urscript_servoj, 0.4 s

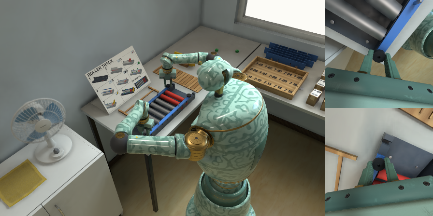R joints 93 46 -81 80 -132 110 59, 589 -306 869, 0 1 -100, -87 -49 0, 27. L joints 109 37 -104 113 -117 93 -30, 460 139 870, 0 0 -100, -98 -22 0, 27. Torso joints 238. Base. Camera -208 875 1998, 43 -59 -69, -83 -55 -5
servoj([1.6146, 0.7952, -1.4187, 1.3922, -2.3019, 1.9157, 1.0253]) # right
rq_move(192) # right
servoj([1.8944, 0.6427, -1.8202, 1.9761, -2.0490, 1.6309, -0.5200]) # left
rq_move(192) # left
set_torso([0.238])
set_base([0.000, 0.000, 0.0000])

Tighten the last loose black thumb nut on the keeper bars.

servoj([1.5325, 0.7831, -1.2881, 1.3986, -2.4295, 2.0058, 1.8854]) # right
rq_move(253) # right
servoj([1.9748, 0.6257, -1.9159, 1.9862, -1.9800, 1.5311, -1.3763]) # left
rq_move(253) # left
set_base([0.000, 0.000, -0.0005])
